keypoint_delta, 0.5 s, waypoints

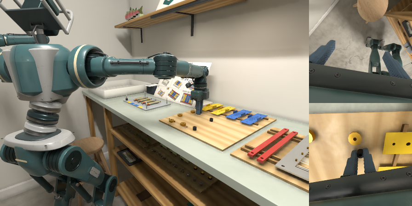R 229 304 866, 0 100 0, 68 0 74, 14. L -738 92 1212, 0 100 0, 96 0 -29, 110. Base. Camera 327, -1 28 96, 100 3 0

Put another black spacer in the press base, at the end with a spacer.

R474440537504500503496500494 B500500500
